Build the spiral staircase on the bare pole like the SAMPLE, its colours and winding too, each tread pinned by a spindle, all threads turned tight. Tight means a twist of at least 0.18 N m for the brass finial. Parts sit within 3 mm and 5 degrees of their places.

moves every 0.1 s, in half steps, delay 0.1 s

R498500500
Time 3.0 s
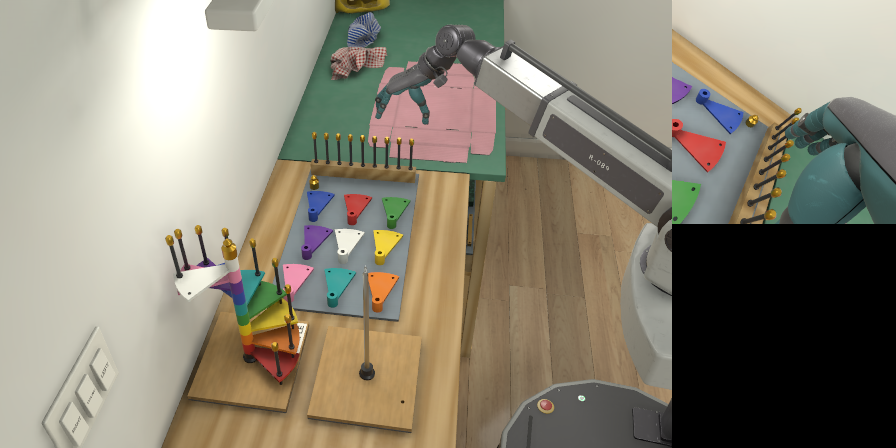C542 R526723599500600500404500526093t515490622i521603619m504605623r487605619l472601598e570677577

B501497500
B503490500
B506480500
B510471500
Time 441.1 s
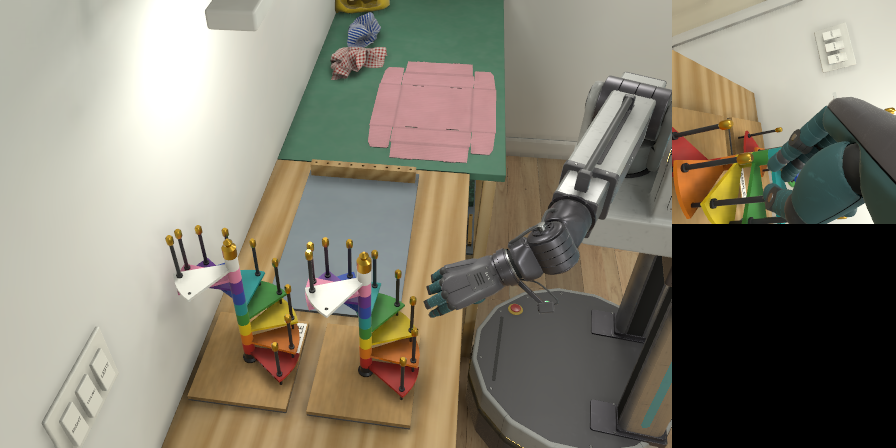C542 R533730457454581536417475450010t515535622i523560622m506560623r491531578l482532570e591696478

R479498554482524510500
R474512549482522512500
R472522539484520512500
R477528524489514507500
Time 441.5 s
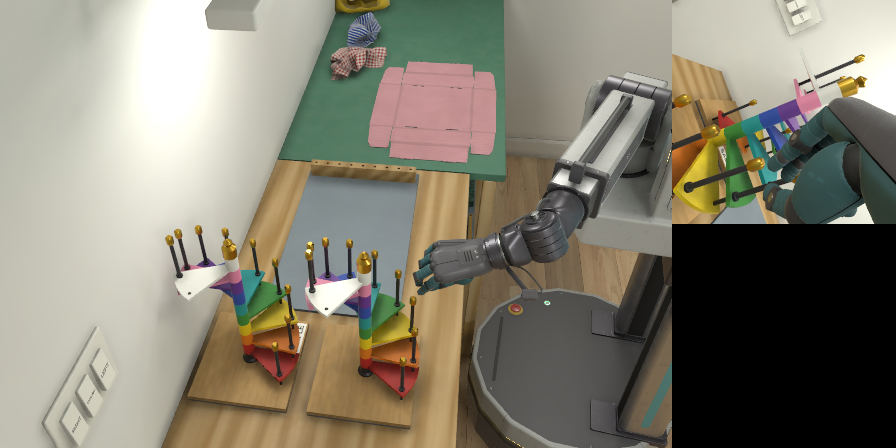C542 R529730468453583532412462470010t515535622i523560622m506560623r491531578l482532570e590698485

R482528510495508503500
R491516496
R499506488
R502500491
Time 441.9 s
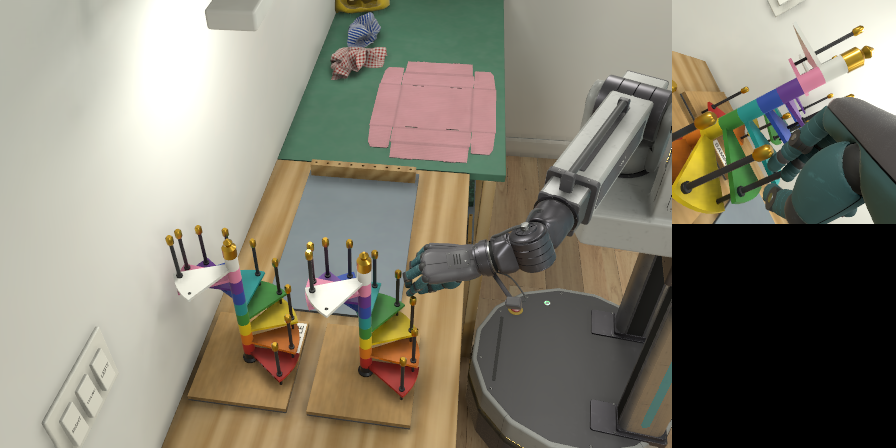C542 R525735470453582531412458478010t515535622i523560622m506560623r491531578l482532570e587704486

hold
hold
R497498507
R498496511
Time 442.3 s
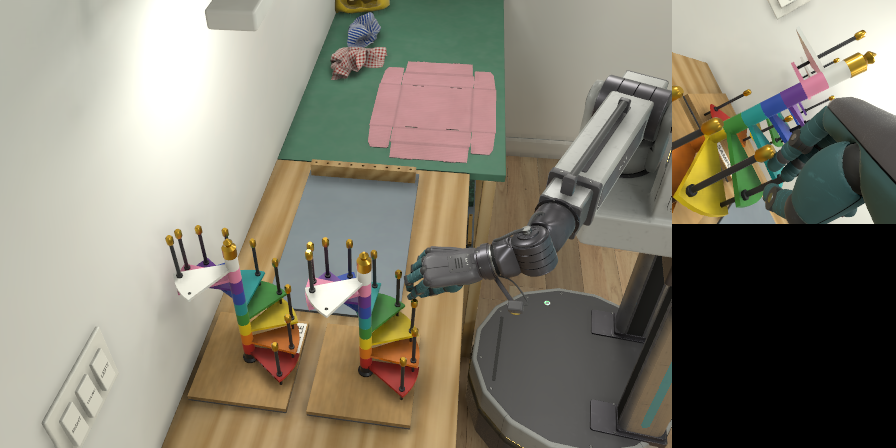C542 R526735469453582531412458478010t515535622i523560622m506560623r491531578l482532570e588704484

R499492513
R502488510
R507484503
R510480498
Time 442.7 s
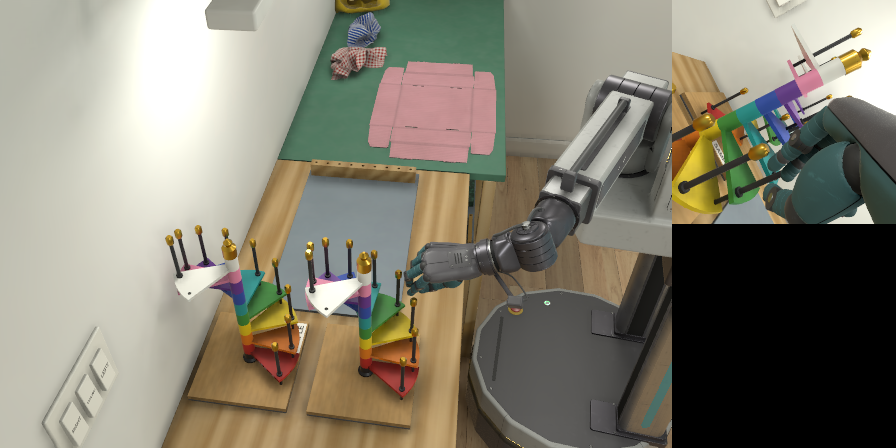C542 R526734471453582531412458478010t515535622i523560622m506560623r491531578l482532570e588703486

R506486499
hold
hold
R500490500498506498500
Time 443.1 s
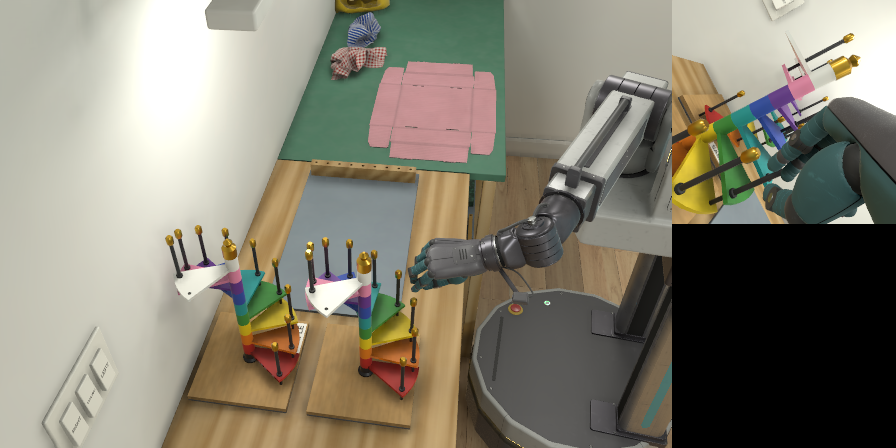C542 R527731470453582531412458478010t515535622i523560622m506560623r491531578l482532570e589701486

R503480497497514495500
R502470498494522491500
R496462501491528488500
R490462509491530488500
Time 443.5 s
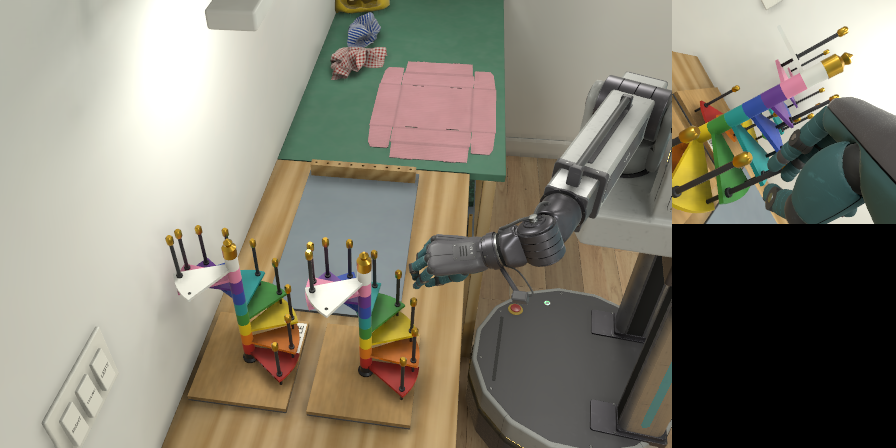C542 R528729469457584533410460485010t515535622i523560622m506560623r491531578l482532570e588696482

R483462516489530488500
R478466528488530491500
R474470537488530491500
R469472544486530491500
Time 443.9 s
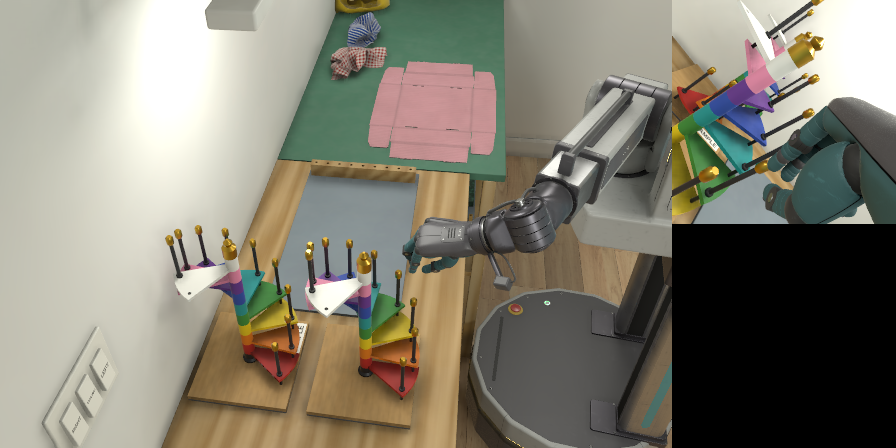C542 R526720472474591533406469512010t515535622i523560622m506560623r491531578l482532570e580686477

R466474547486530491500
R462476548486532493500
R459482546485532495500
R458486542485532495500
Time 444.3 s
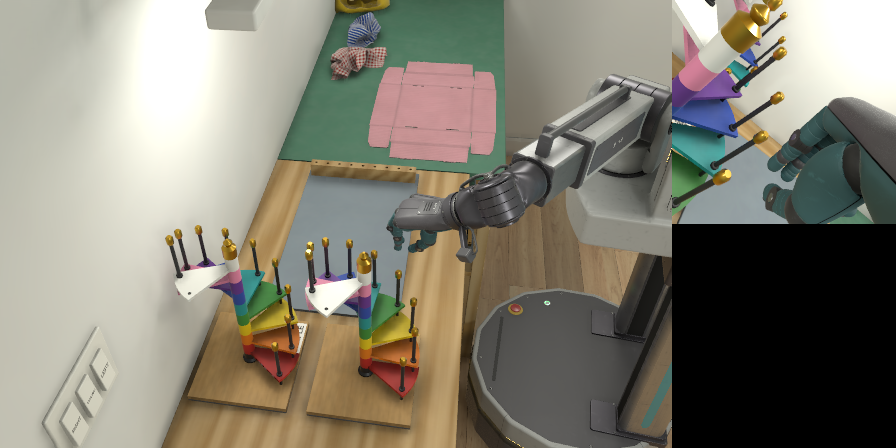C542 R519715481487595527410477536010t515535622i523560622m506560623r491531578l482532570e568677481

R457488536485532495500
R455492527485532497500
R453496517485532499500
R452502505485532499500
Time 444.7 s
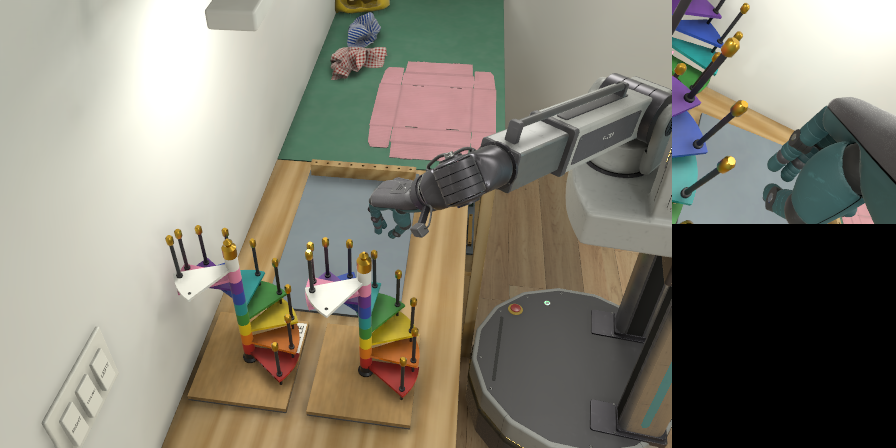C542 R510712488495598517421486559010t515535622i523560622m506560623r491531578l482532570e555672484

R454508494483532498500
R458516485481532498500
R467524483484528500500
R485528487490516500500
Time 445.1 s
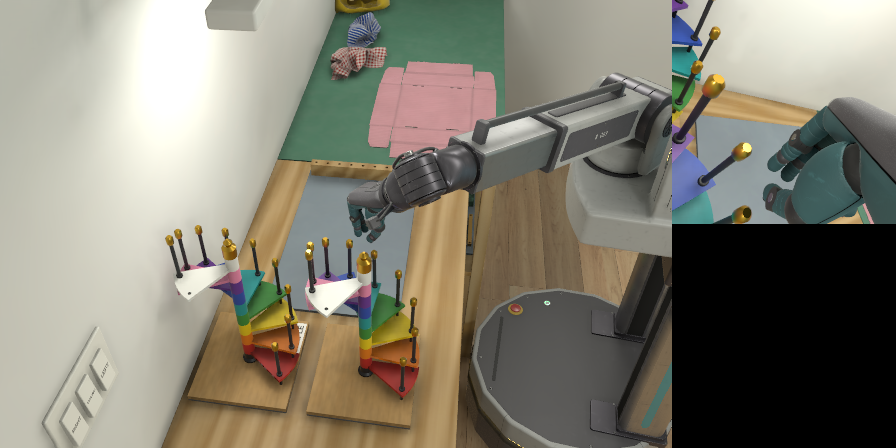C542 R501714487499600505438495578010t515535622i523560622m506560623r491531578l482532570e540671481

R501526496494506499500
R512514497
R516504498
R510502500
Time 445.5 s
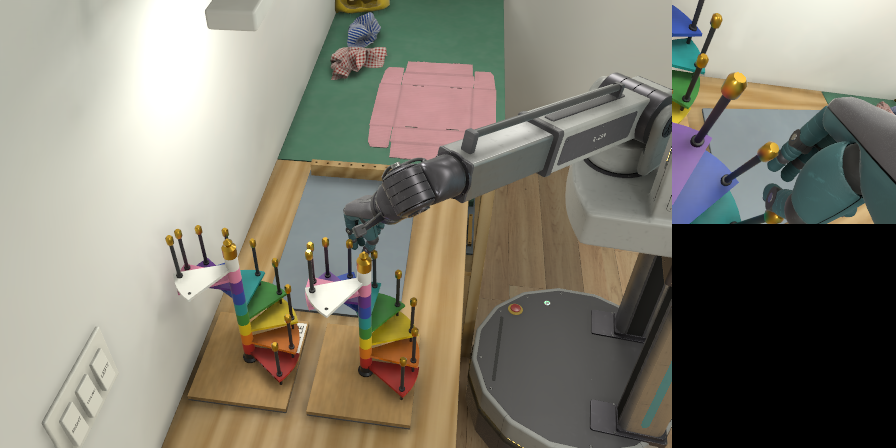C542 R500719484500600500444500583010t515535622i523560622m506560623r491531578l482532570e538674480

R502500502
hold
hold
hold
hold
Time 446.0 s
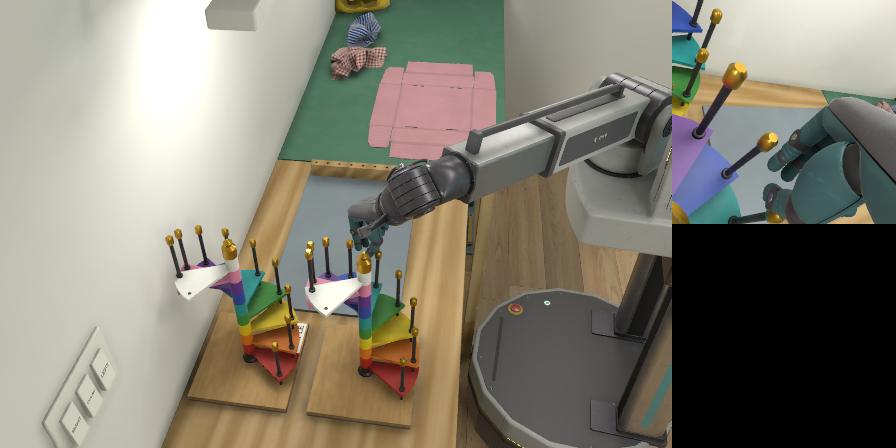C542 R502720484500600500444500583010t515535622i523560622m506560623r491531578l482532570e539674480

hold
hold
hold
R500500502
hold
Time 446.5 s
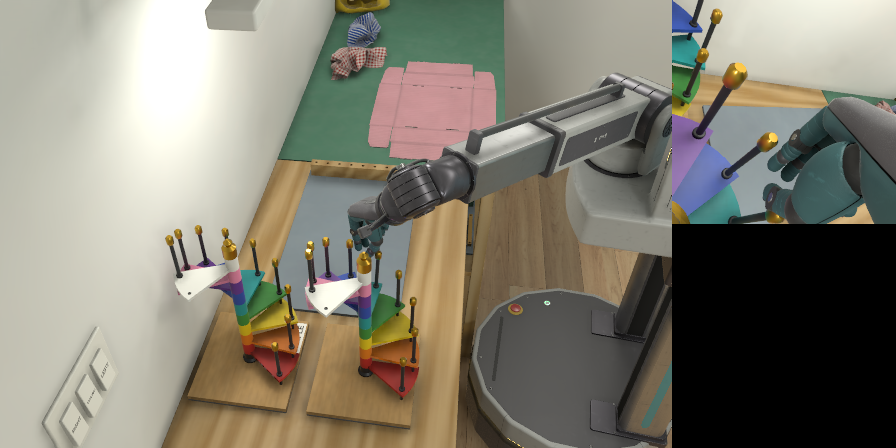C542 R502720484500600500444500583010t515535622i523560622m506560623r491531578l482532570e539674480

R502500502
hold
hold
hold
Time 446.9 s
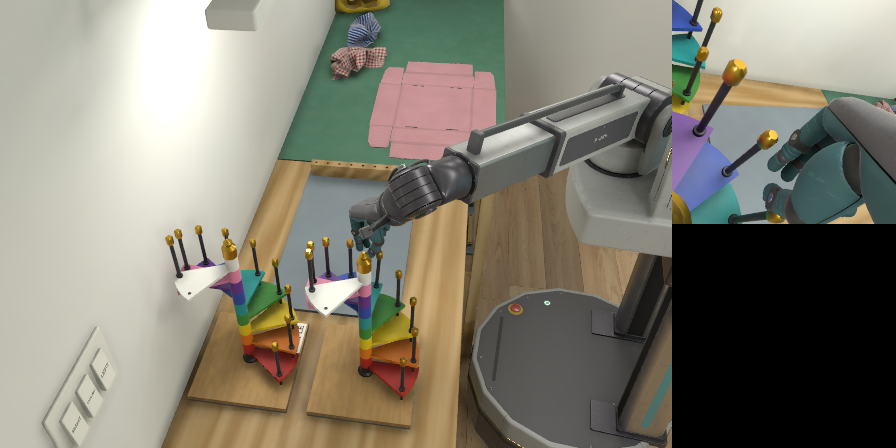C542 R502720483500600500444500583010t515535622i523560622m506560623r491531578l482532570e540674480

R495498503
R489496505
R487492505
R489486507
R491478506
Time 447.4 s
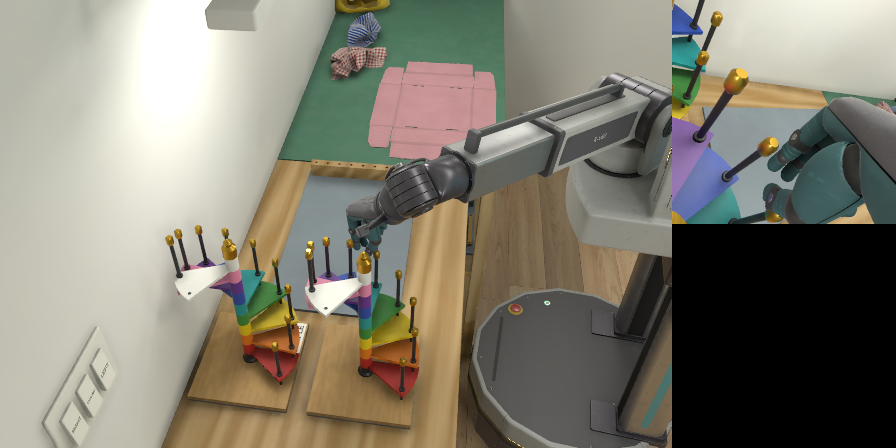C542 R501719484500600500444500583010t515535622i523560622m506560623r491531578l482532570e538674480

R495476503
R497484503
hold
hold
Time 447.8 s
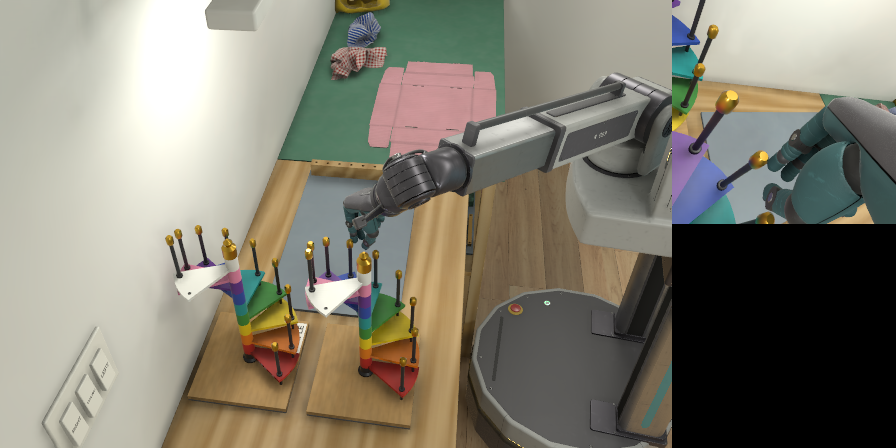C542 R500715484500600500444500583010t515535622i523560622m506560623r491531578l482532570e537670480

hold
R501478506500494500500t500496500i500504501m500503500
R506452509500486500500t500493500i500507501m500507500
R516424517498476500500t500490500i500510501m500510500
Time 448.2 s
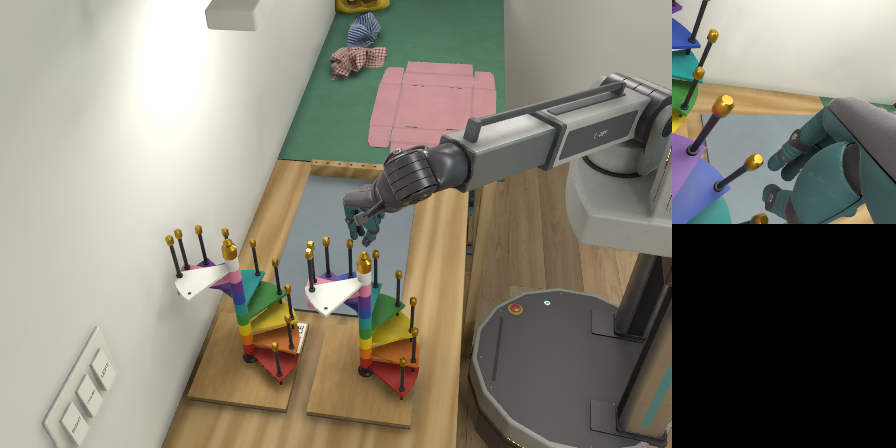C542 R500711485500600500441500581014t515533622i524562623m506562623r491531578l482532570e538668480

R526408523500468500500t500489500i500511500m500511500
R534400525500464500500t500489500i500511500m500511500
R538400524500464498500t500489500i500511499m500511500
R540402524500464500500t500488500i500511499m500511500
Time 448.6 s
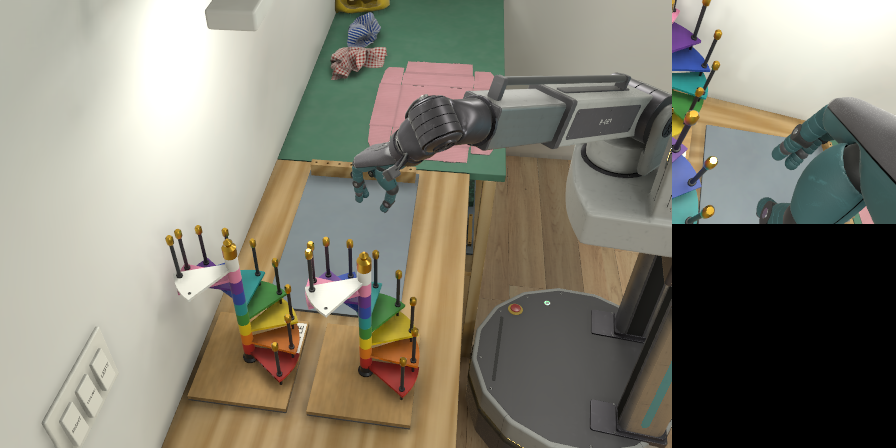C542 R505694488500600500426500567037t515522622i524574624m506574623r491531578l482532570e547653488

R538406522500466500500t500488500i500511499m500511500
R531428518500474500500t500490500i500509499m500509500
R520452514500484500500
R508476508500492498500
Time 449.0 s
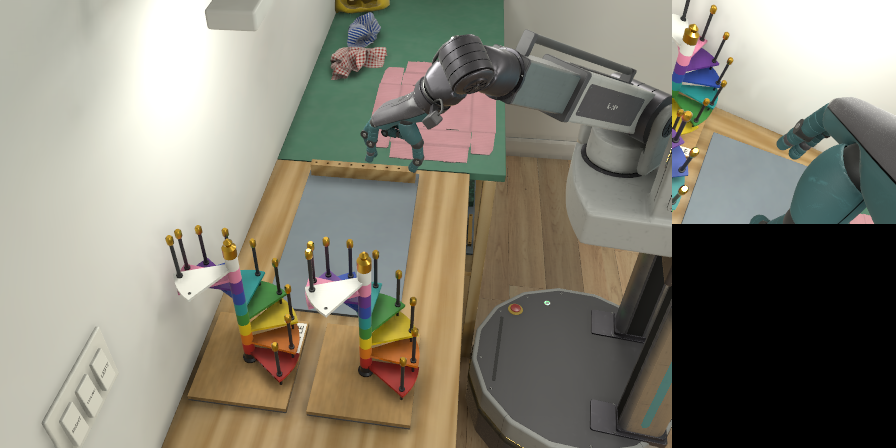C542 R514674492500600500411500546066t515507622i524588623m507588623r491531578l482532570e557637497

hold
hold
R499500504500500500500
hold
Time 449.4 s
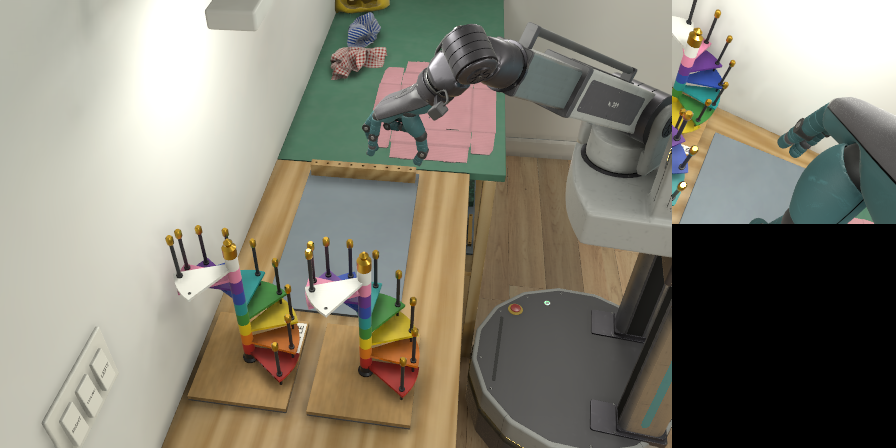C542 R515672493501600500410501544069t515505622i524589623m507590623r491531578l482532570e558634499

hold
R497500503
hold
hold
hold
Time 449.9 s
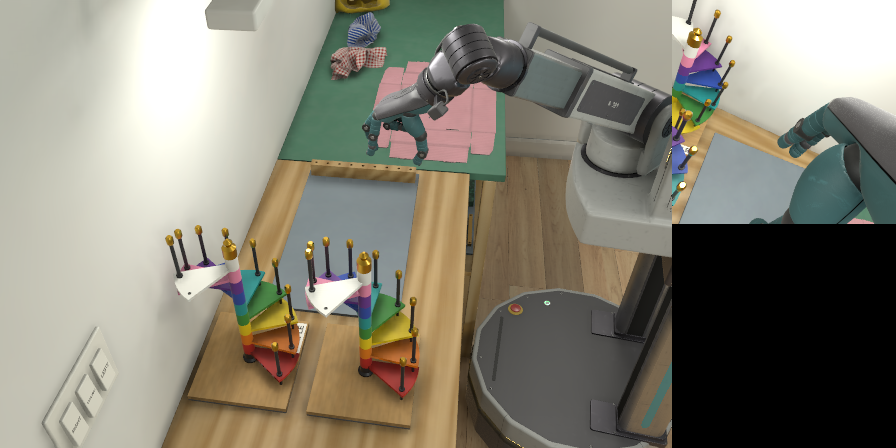C542 R515672493500600500410500544069t515505622i524589623m507590623r491531578l482532570e558634499

hold
hold
hold
hold
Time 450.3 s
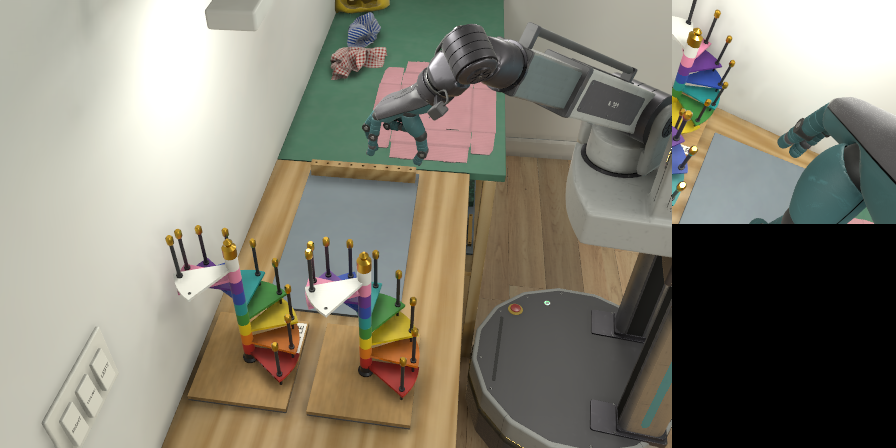C542 R515672493500600500410500544069t515505622i524589623m507590623r491531578l482532570e558634499

hold
hold
hold
hold
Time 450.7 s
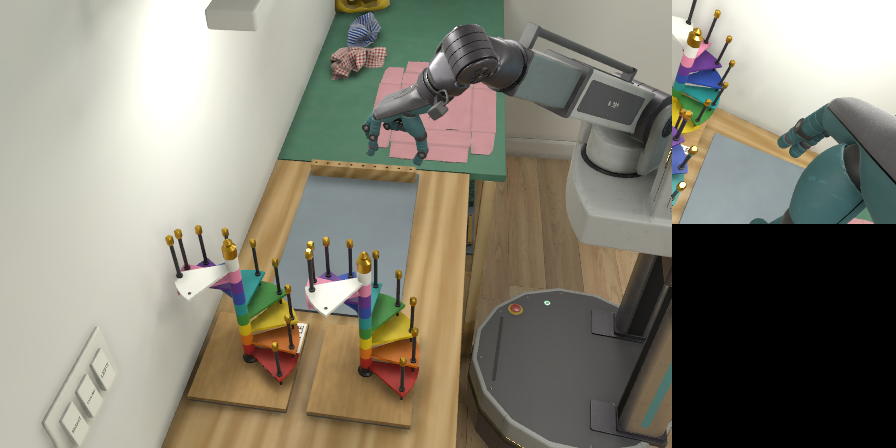C542 R515672493500600500410500544069t515505622i524589623m507590623r491531578l482532570e558634499

done
